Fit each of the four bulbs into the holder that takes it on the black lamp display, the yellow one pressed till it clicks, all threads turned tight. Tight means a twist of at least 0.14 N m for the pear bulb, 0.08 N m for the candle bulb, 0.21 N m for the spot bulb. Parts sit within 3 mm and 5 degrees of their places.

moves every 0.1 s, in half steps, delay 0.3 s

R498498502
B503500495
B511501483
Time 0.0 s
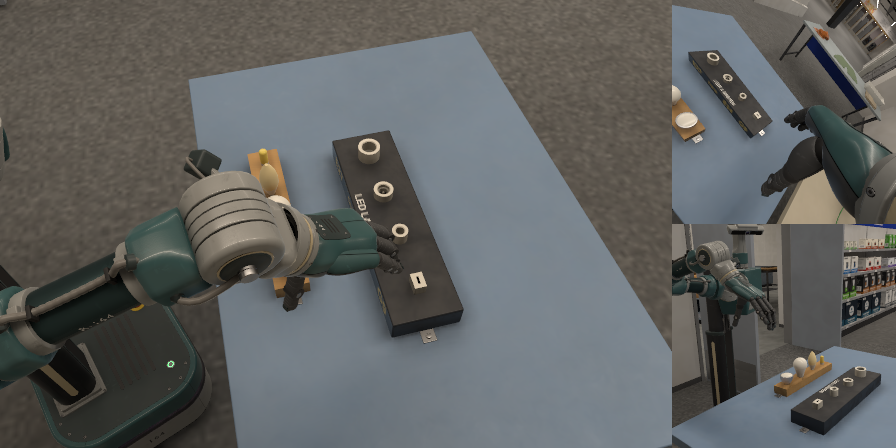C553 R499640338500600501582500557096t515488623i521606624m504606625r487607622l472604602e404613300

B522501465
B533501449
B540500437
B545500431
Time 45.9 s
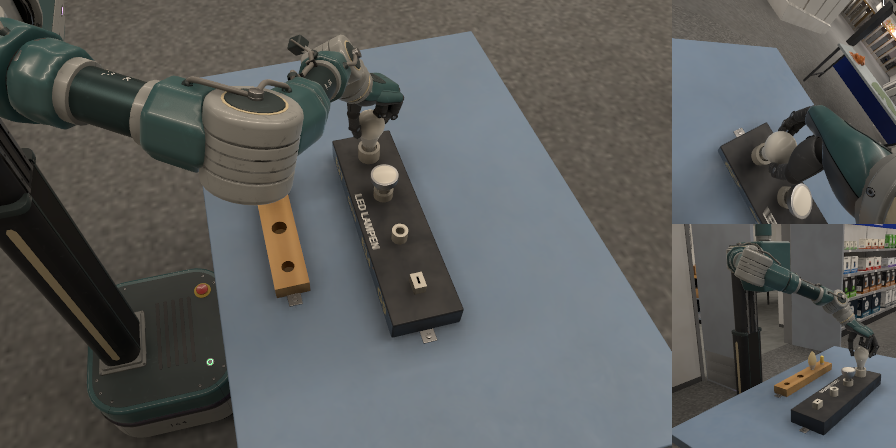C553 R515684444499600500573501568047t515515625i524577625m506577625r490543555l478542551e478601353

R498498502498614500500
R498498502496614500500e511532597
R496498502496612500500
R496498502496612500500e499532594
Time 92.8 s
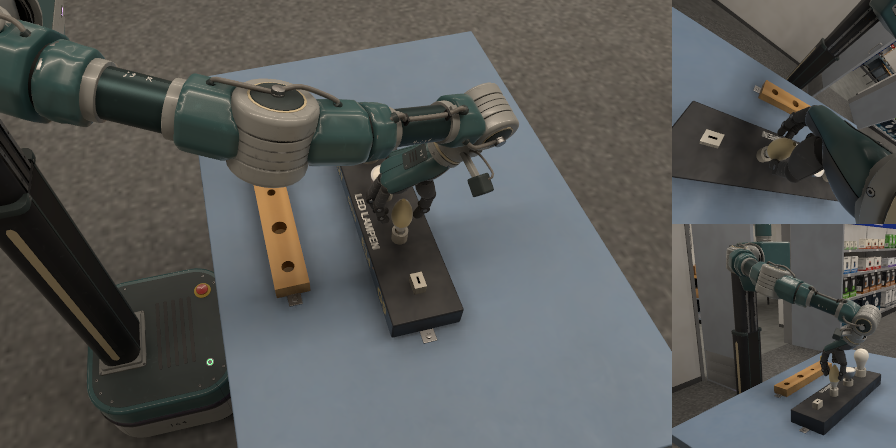C553 R526687396500600501400500499038t515520624i524573626m506573625r491540566l479539560e481613369

Ri500494500m500495500
Ri500499500m500495500
R498500502t500507499i499497499m500499499l500500499
Rt501515497i499494498m500497498r500501498l500500498
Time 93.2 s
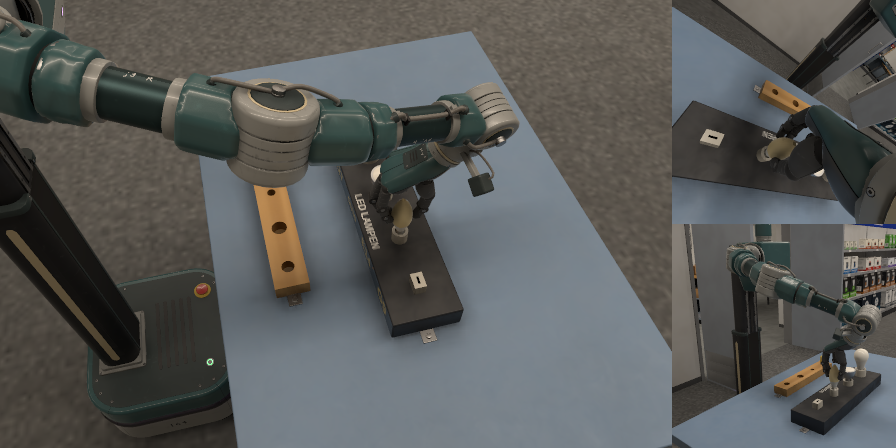C553 R526687396500600500400500499030t515522625i524566626m506567626r491540566l479539560e481613369

Rt501519496i499492497m500495497r500500497l500500497
Rt501514497i499492498
R496498502500518500500m500494498r499500497l501500497
R496498502500540500500r499500497
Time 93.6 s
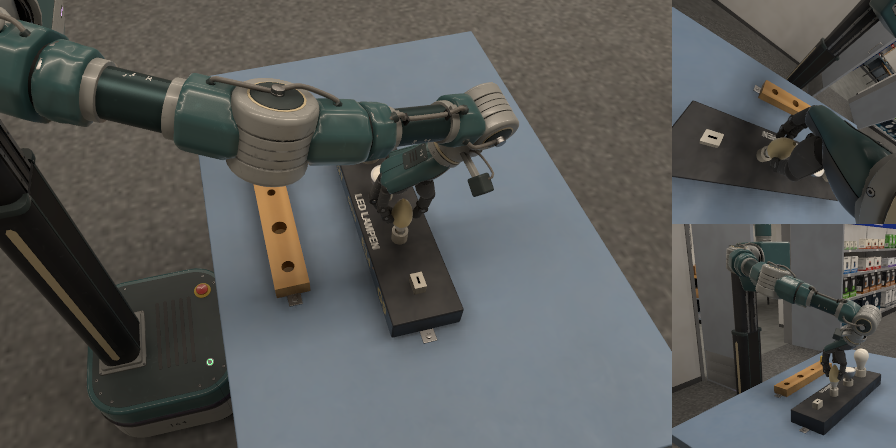C553 R526687396500600500400500499027t515524624i524566626m506566625r491540565l479540559e481613369

R496500502500570500500r500500497l501501498
R496500502500594500500t501514497r500500497l500500498e481504434
R496500502500608498500i498491498l500500498
R498500502500612498500t502516496i498490497m500493498r500501497l500500498
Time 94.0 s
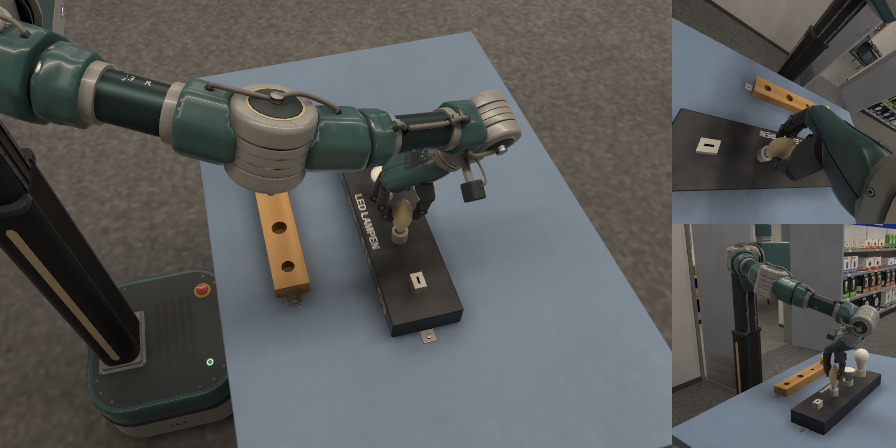C553 R526687396500600500402500518027t515524624i524566626m506566625r490540561l479540555e480614367

R498500502502612500500t502518495m500492497l500501498e453496398
R498500502502612500500t502520495i498489497
R498500502500612498500r500501499l500501499
R498500502500610498500t503519495m499492497l500501499e446478422
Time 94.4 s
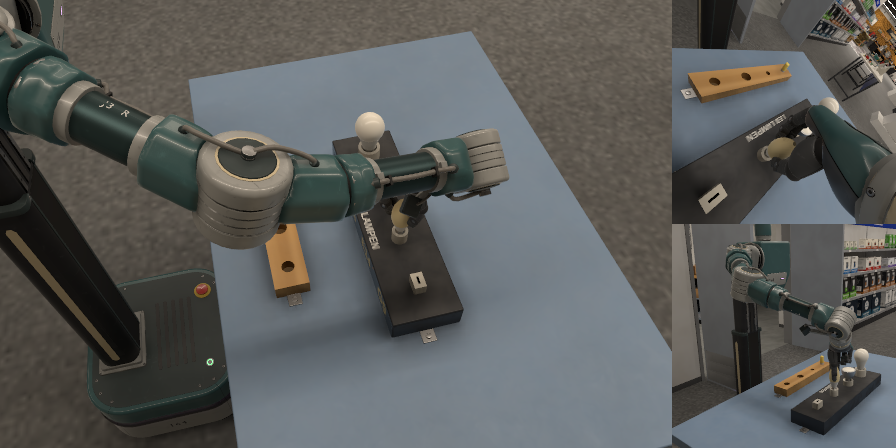C553 R526687396500600500442500582026t515524624i524565626m506566625r490540558l479540553e474614349

R498500502500594498500r499501499e464466447
R498500502500574498500
R498500502500560498500
R498500500500556498500r500502499e495464490
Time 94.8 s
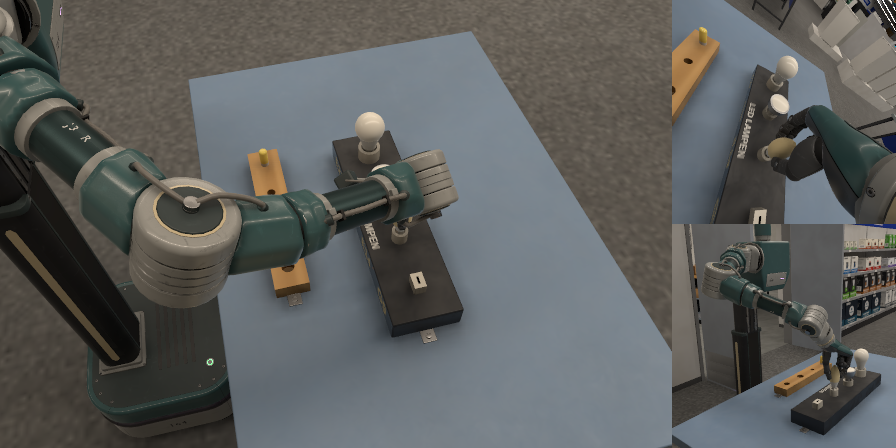C553 R526687396499600500518501598026t515524624i524565626m506566625r490541557l478541551e463611331

R496500502500554498500
R496500502500550500500
R496500502500548500500e504478502
R496500502500546500500
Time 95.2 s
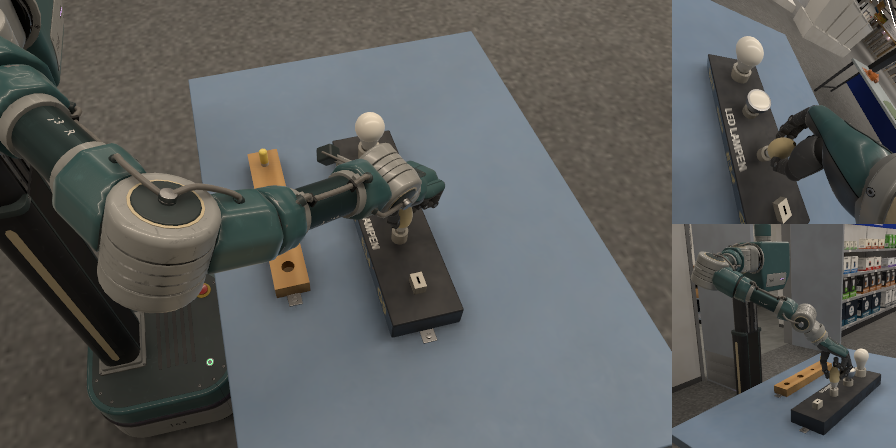C553 R527687396500600499558500581026t515524624i524565626m506565625r490543556l478542551e460603326

R496500502500548500500
R496500502500560500500
R496500502500574500500
R498500500500584500500e516528521
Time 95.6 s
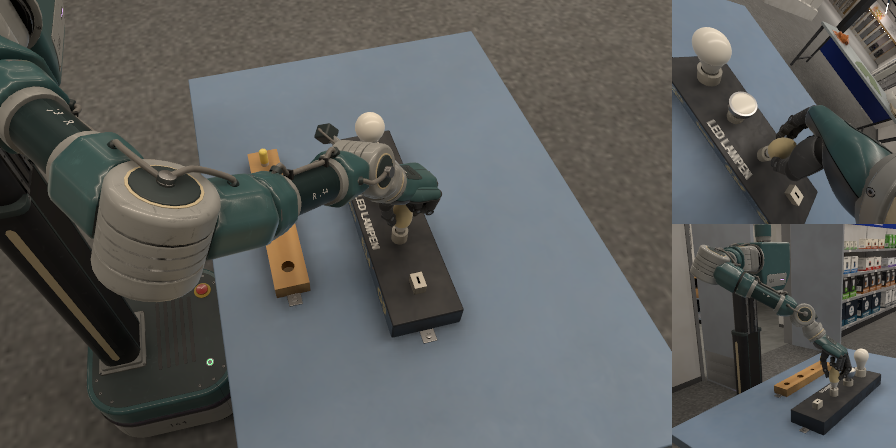C553 R527688396500600500580500561026t515524624i524565626m506565625r490543556l478542551e460599326

R498500500500596500500
R498500500498608500500e544524557
R496500502498614500500
R496500502498614502500e550524580
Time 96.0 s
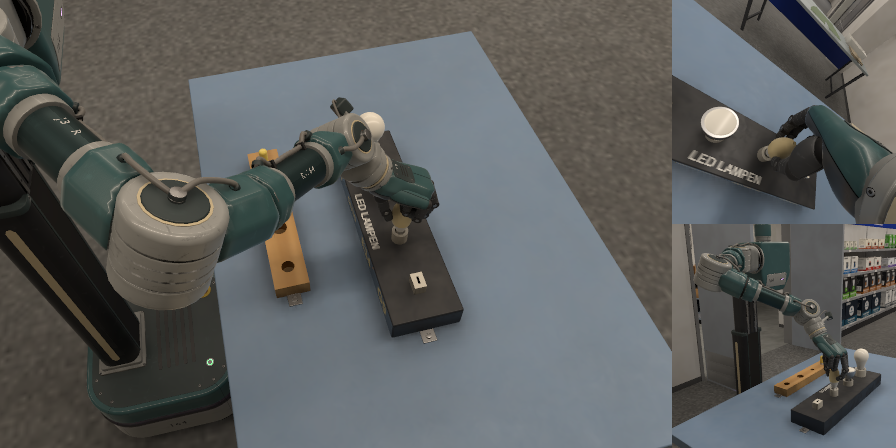C553 R527688396500600501600500507026t515524624i524565626m506566625r490543556l478542551e461604327

R496500500498614502500
R496500500498614502500
R496500502500614502500e528530576
R494500502500606502500
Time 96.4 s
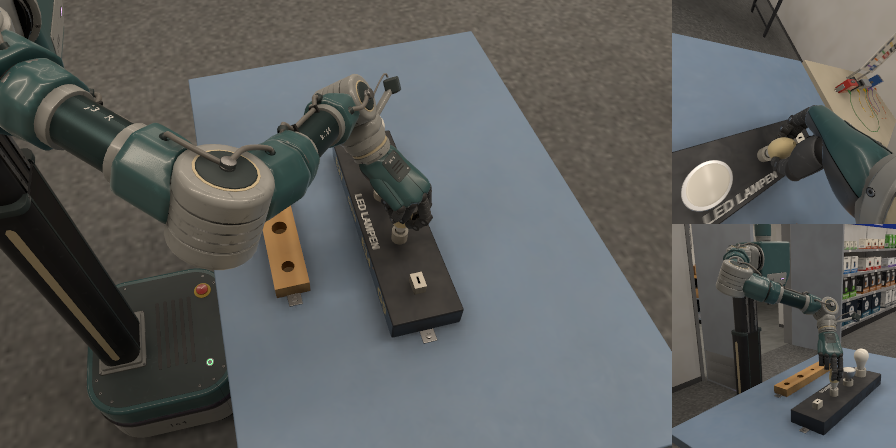C553 R527688395500600501574500433026t515524624i524565626m506566625r490543556l478542551e470609340

R494498502498580502500
R494498502500552502500
R496498502500526502500
hold
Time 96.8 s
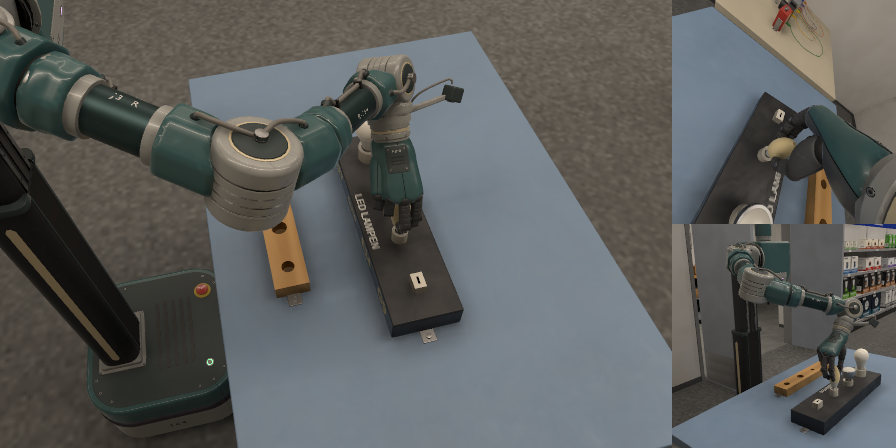C553 R526688395501600500507500400026t515524624i524565626m506566625r490543556l478542551e477615355

hold
R496498502t501513497i499492498m500495498
Rt500504499i500498499m500498499
Rt500499500i500501500m500501500
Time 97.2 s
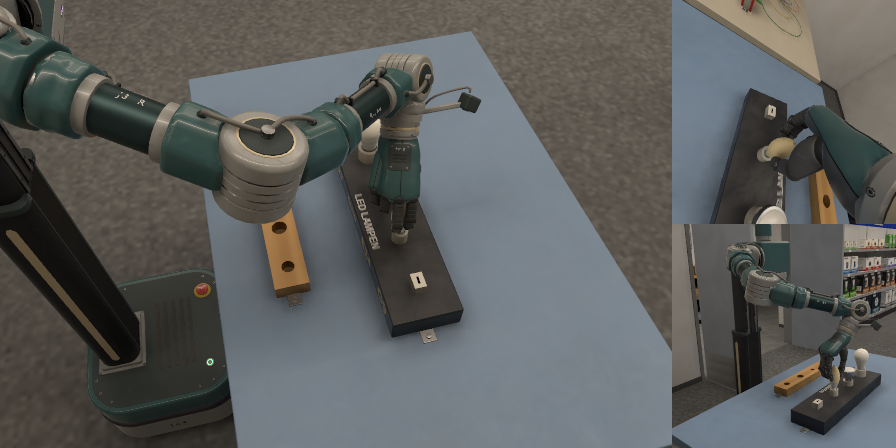C553 R526688395500600500490500400026t515524624i524565626m506566625r490543556l478542551e478618360

R496498502500496500500t500499500i500501500m500501500
R498498502500478500500t500498500i499502500m500502500
R498500502500452500500t500498500i499502500m500502500e496484476
R498500500500422500500t500495500i499507500m500506500r500499502l500499501
R498498502500400500500t500497500i500507499r500498504l501498503
R498498502500390500500t500499500i501504499r500496505l501498506e473472428
